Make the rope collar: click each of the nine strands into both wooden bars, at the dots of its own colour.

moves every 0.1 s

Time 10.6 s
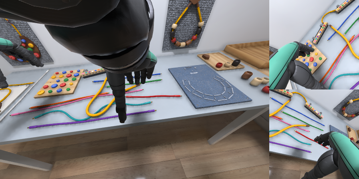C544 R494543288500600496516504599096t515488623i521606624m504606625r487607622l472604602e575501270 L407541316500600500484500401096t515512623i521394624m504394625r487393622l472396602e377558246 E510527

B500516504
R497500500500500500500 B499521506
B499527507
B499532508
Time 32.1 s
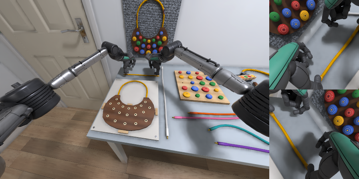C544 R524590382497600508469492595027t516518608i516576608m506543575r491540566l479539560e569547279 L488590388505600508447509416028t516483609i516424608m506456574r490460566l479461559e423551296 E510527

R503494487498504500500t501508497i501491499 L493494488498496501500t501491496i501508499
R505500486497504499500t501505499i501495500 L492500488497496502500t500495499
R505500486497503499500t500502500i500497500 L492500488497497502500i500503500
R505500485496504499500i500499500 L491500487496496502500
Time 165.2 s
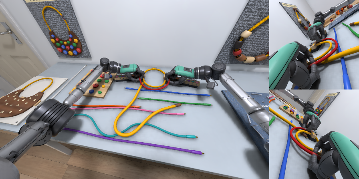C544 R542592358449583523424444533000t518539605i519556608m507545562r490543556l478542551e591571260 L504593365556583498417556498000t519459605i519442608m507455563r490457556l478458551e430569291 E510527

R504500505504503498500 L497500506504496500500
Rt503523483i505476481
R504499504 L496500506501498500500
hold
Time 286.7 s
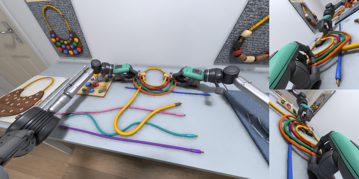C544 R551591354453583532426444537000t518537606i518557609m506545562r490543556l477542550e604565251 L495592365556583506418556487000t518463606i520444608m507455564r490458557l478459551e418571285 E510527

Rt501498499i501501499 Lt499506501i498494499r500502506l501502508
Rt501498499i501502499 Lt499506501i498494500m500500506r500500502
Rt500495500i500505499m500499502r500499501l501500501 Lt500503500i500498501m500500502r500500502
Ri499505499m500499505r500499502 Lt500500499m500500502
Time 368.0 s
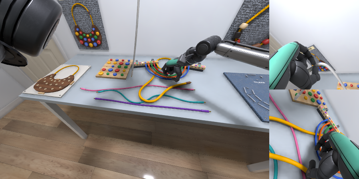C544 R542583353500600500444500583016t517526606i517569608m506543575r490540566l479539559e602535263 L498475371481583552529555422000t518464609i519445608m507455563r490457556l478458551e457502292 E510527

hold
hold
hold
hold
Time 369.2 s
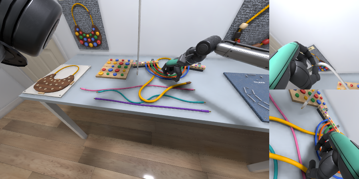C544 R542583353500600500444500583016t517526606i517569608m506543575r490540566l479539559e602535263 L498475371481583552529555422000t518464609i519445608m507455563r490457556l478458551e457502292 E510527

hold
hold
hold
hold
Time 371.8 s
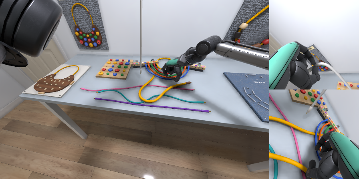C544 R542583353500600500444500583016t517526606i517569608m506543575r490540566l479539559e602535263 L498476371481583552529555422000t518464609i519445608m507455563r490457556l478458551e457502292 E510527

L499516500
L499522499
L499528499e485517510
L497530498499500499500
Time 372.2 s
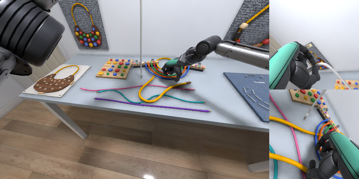C544 R542583353500600500444500583016t517526606i517569608m506543575r490540566l479539559e602535263 L497485371481583552529555422000t518464609i519445608m507455563r490457556l478458551e452508295 E510527

L492532495498501499500
L485532491497502499500
L478533487496502499500
L472533484495503499500
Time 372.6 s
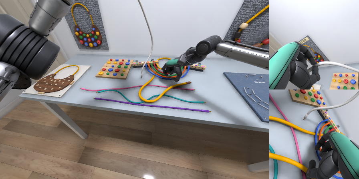C544 R542583353500600500444500583016t517526606i517569608m506543575r490540566l479539559e602535263 L491499367483585549528552419000t518464609i519445608m507455563r490457556l478458551e442518299 E510527

L470533482494503499500
L469533481494503498500e460525498
L469533481494503498500e459524494
L469534482494504499500
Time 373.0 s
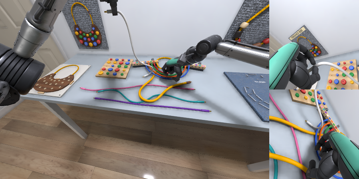C544 R542582353500600500444500583016t517526606i517569608m506543575r490540566l479539559e602535263 L479513359488589544525545414000t518464609i519445608m507455563r490457556l478458551e426529298 E510527

L467533485494505499500
L464534489494505499500
L460534494494507499500
L458535498494508499500
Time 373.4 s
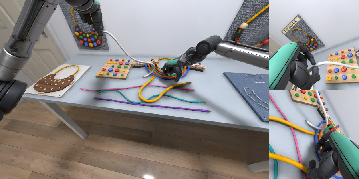C544 R542583353500600500444500583016t517526606i517569608m506543575r490540566l479539559e602535263 L464527355493592538517538409000t518464609i519445608m507455563r490457556l478458551e409540292 E510527

R499499500 L456536500494509499500
R497499501 L456535501494509499500e455512462
R490500503 L458534502494509500500e457506459
R480502507 L459533502494509500500
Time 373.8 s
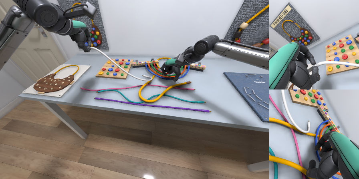C544 R539583354500600500444500583016t517526606i517569608m506543575r490540566l479539559e601535264 L447541356497595530506530405000t518464609i519445608m507455563r490457556l478458551e391546277 E510527

R466503512 L462532503494509500500
R456504516 L463531504494508500500
R449504518e461499525 L464531505494508500500
R448504519e457498523 L465531504494508500500
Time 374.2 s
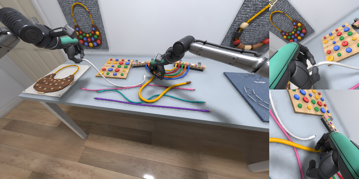C544 R521584360500600499444501583016t517526606i517569608m506543575r490540566l479539559e589535273 L432555357501598522495522403000t518464609i519445608m507455563r490457556l478458551e380544262 E510527

R450504517e456499521 L467528503494507500500
R456503515e458501516 L471525503495506500500
R467503511 L479519502496505500500
R479501508 L486512501498503500500
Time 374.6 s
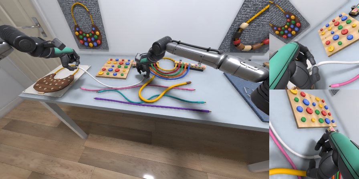C544 R505586366500600499444501583016t517526606i517569608m506543575r490540566l479539559e572535280 L422564358502599515487516402000t518464609i519445608m507455563r490457556l478458551e376541255 E510527

R491501504 L493505500499502500500
hold
R500499500
hold
hold
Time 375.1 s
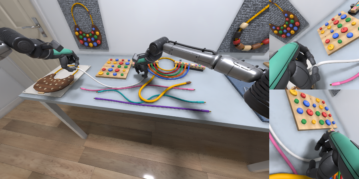C544 R504586367500600500444500583016t517526606i517569608m506543575r490540566l479539559e569536280 L421565358502599515486515402000t518464609i519445608m507455563r490457556l478458551e376540254 E510527

hold
L497502500
L492505500
L484510501
L478513502
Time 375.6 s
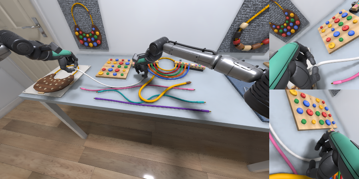C544 R504586367500600500444500583016t517526606i517569608m506543575r490540566l479539559e569536280 L417567358502599515486515402000t518464609i519445608m507455563r490457556l478458551e375539252 E510527

L473516503
L470517503
L470517502
L473516502
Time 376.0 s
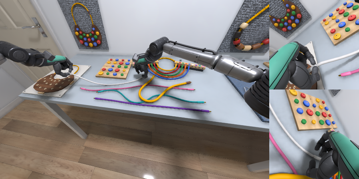C544 R504586367500600500444500583016t517526606i517569608m506543575r490540566l479539559e570536280 L406574359502599515486515402000t518464609i519445608m507455563r490457556l478458551e373535248 E510527

L480511502
L487507501
hold
hold
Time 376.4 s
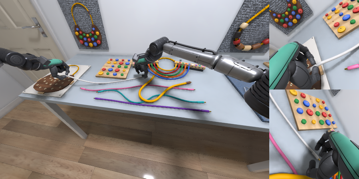C544 R504586367500600500444500583016t517526606i517569608m506543575r490540566l479539559e570536280 L400578359502599515486515402000t518464609i519445608m507455563r490457556l478458551e373534247 E510527

hold
hold
hold
R500503504500505500500t501505500i501495500
R500507509500510500500t501506498i501494497m500500499r500500499l500500499
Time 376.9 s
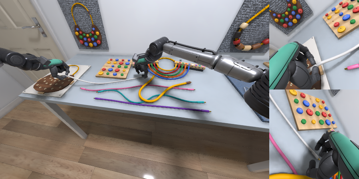C544 R504586367500600500445500584015t517526606i517568608m506543575r490540566l479539559e569536280 L400578359502599515486515402000t518464609i519445608m507455563r490457556l478458551e373534247 E510527

R500511515500516500500t500501500i500498500m499500500r499500500l500500501
R500513517500518500500t500501499i501497499l500499500
R499514516501517500500t501510496i502489496m500500498r500500498l500500498
R500514512501514500500t500501501i500499501m501500500r501500500l501500500
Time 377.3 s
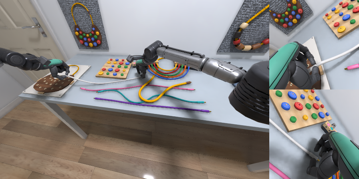C544 R504592373500600500465500594006t518531605i519561606m506543574r490540566l479539559e561537282 L400578359502599515486515402000t518464609i519445608m507455563r490457556l478458551e373534247 E510527

R500514507t501506498i501494498m500500499r500500499l500500499
R500514502500503500500t499495503i498506503m500500501r500500501l500500501
R500512500i499504501l500500501
R500509500i499505502r500500501
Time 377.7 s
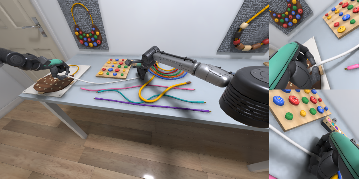C544 R503597375500600500472500596006t518532606i518562607m506543574r490540565l479539559e558539282 L400578359502599515486515402000t518464609i519445608m507455563r490457556l478458551e373534247 E510527

hold
hold
hold
Rt500504500i500497501
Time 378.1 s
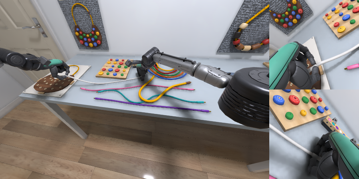C544 R503598376500600500472500596007t517531606i518562607m506543574r490540566l479539560e558540282 L400578359502599515486515402000t518464609i519445608m507455563r490457556l478458551e373534247 E510527

Ri500496501
hold
Rt500503501i500496501
Ri500496501
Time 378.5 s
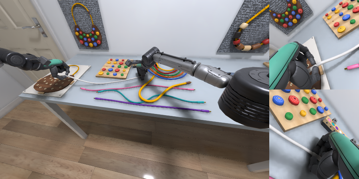C544 R503597376500600501472499596001t517535606i518559607m506543574r490540566l479539560e558540282 L400578359502599515486515402000t518464609i519445608m507455563r490457556l478458551e373534247 E510527

Ri500496501
Rt501501498i501497498
Rt502511493i503489493m500500498r500500498l500500498
Rt503519486i504482487m500500497r500500497l501500497
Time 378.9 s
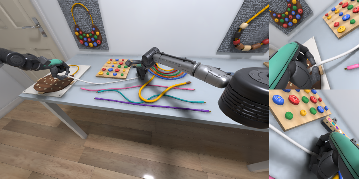C544 R504598376500600500472500596000t518537605i522556606m506543573r490540565l479539559e558540282 L400578359502599515486515402000t518464609i519445608m507455563r490457556l478458551e373534247 E510527

Rt503522485i503479486m500500497
Rm500500497r500500497l501501497
Rm500500497r500500497
Rt504521486m500500497l500500498 L500500501
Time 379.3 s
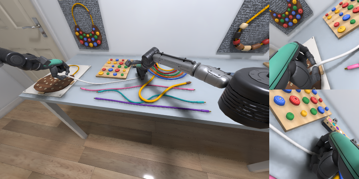C544 R503598376500600500472499596000t517538604i519556606m506543569r490540561l479540555e558540282 L400578359502599515486515402000t518464609i519445608m507455563r490457556l478458551e373534247 E510527

Rt504522486i504479485m500500497r500500497l500500498
hold
Ri504478485m500500497r500501497l500501498
R502504500
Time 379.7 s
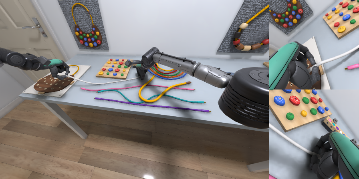C544 R503598376499600501472499596000t517538604i519556607m506543566r490540558l479540553e558540282 L400578360502599515486515402000t518464609i519445608m507455563r490457556l478458551e373534247 E510527

hold
Rt504522485m500501498r500501498l500501498
hold
hold
Rm500501499r499502499
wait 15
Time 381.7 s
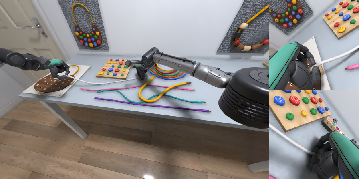C544 R503597376499600501472499596000t517538605i519556607m506545563r490543556l478541551e558540282 L400578360502599515486515402000t518464609i519445608m507455563r490457556l478458551e373534247 E510527

hold
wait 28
R502501500 L503499500
R502497500 L507497500
R503489499i505477483 L513493500
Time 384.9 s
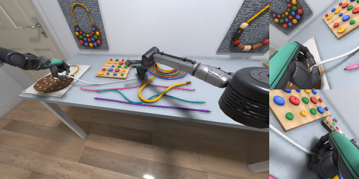C544 R503597375500600500472500596000t517538605i519556608m506545563r490543556l478541551e558540282 L401577359502599515486515402000t518464609i519445608m507455563r490457556l478458551e373534247 E510527

R503478497e508486500 L518489499
R506466493501499501500t505523484e518480499 L522484496501502499500
R510459488501498501500e527477496 L524480494501503499500
R514453485501497501500 L526478493501504499500
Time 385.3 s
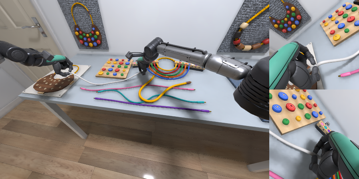C544 R506585373499600501471499596000t517538605i519556608m506545563r490543556l478541551e565533281 L409571358503599516484516403000t518464609i519445608m507455563r490457556l478458551e374535248 E510527

R515450483501497502500 L527477492500505499500
R516449482501497502500 L527477492501505498500
R516452482501496502500 L527479492501506497500
R517462481502494503500e530486487 L528483492502509497500
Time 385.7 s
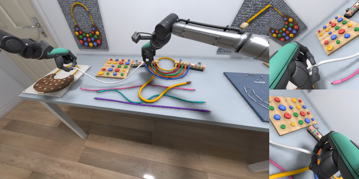C544 R512566366497600503467496594000t517538605i519556608m506545563r490543556l478541551e577525277 L420562355507598517477518404000t518464609i519445608m507455563r490457556l478458551e374536250 E510527

R518475481503492504500 L528488492502513496500
R519487481504490506500 L529494491503516495500
R519495481505489507500 L529498491503518494500
R519500480506488507500 L529500491503520493500
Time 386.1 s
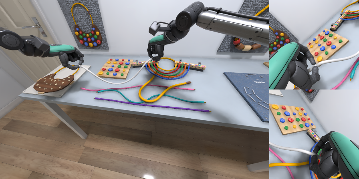C544 R519559359489599509456487589000t517538605i519556608m506545563r490543556l478541551e592525271 L432559352516597518460523411000t518464609i519445608m507455563r490457556l478458551e374536250 E510527

R519501479506488507500 L530500492503520493500
R519501480506488507500 L530500492504520493500
R519500480505488507500 L530500492504520493500
R518500481505488507500 L529500492503520493500e505512511
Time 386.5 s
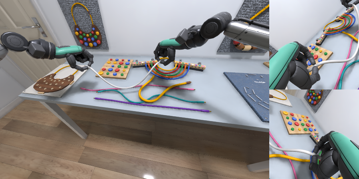C544 R526559351478596515444475579000t517538605i519556608m506545563r490543556l478541551e604532261 L445559349530594516439532427000t518464609i519445608m507455563r490457556l478458551e375540253 E510527

R518500481505488507500e521513477 L529500492503520494500e507515514
R518501481506487507500 L530500492504520494500
R519500480506487507500 L530500492504520493500
R520502479505488507500 L531500492503519493500
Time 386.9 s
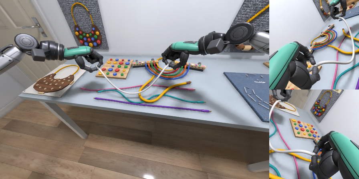C544 R533558343466592518434463566000t517538605i519556608m506545563r490543556l478541551e612538251 L457559345542590511425541448000t518464609i519445608m507455563r490457556l478458551e379547259 E510527

R520501479505488507500 L532500492503519493500
R522500477506488507500 L536501491504520494500
R524500475506487507500 L539501489504520494500
R525500473505488507500 L541500488503519494500
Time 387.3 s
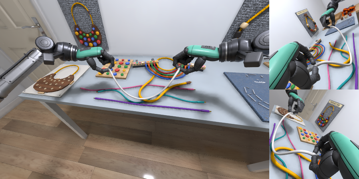C544 R542558334454587519429452551000t517538605i519556608m506545563r490543556l478541551e618544241 L472559341552586502418550472000t518464609i519445608m507455563r490457556l478458551e387556268 E510527

R524500474505489506500 L539500489503517494500
R518500480504491505500 L530500492502513495500e520510516
R512500487502494503500 L519500495501508497500
R505499494 L509499497501504498500
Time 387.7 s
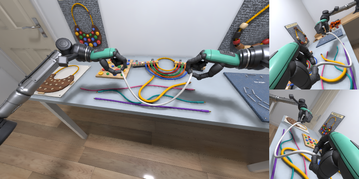C544 R549558326446582518427444539000t517538605i519556608m506545563r490543556l478541551e621547233 L485559338557582494418556489000t518464609i519445608m507455563r490457556l478458551e395562275 E510527

R502500497500499500500
L500500499500500500500
R500500500
hold
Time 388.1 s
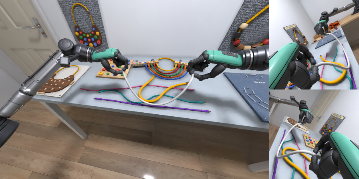C544 R550558325446582518427444538000t517538605i519556608m506545563r490543556l478541551e621547233 L486559337557582494418557490000t518464609i519445608m507455563r490457556l478458551e396562275 E510527

hold
hold
hold
hold
